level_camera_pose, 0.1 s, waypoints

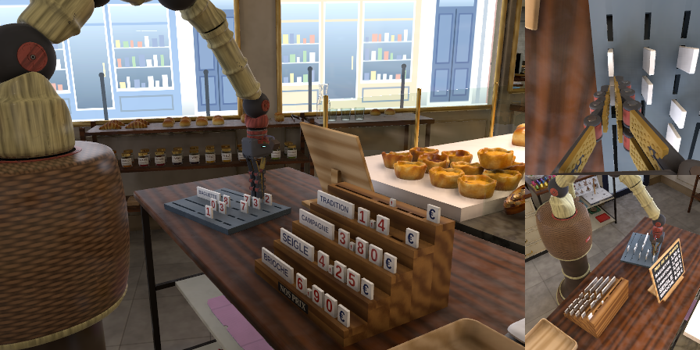R -22 421 1402, 0 100 1, -73 1 -69, 5. Base. Camera 473, -1 25 97, 100 2 0
R495605601500600501427501431005 B500500500

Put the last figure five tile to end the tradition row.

R495600601500600501427501432000
